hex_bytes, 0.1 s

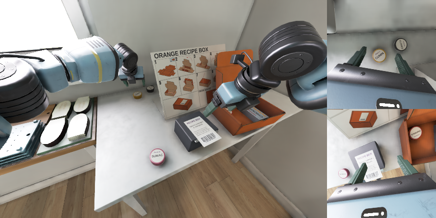R 188 245 274, -10 93 34, 95 -1 30, 86. L -159 298 557, -7 84 54, 99 0 12, 82. Base. Head 0 41. Camera 388, 0 66 75, 100 0 0

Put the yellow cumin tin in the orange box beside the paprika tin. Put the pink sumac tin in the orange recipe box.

7D26CF7F07FC7EB80436C800800800800800800404800800800800800
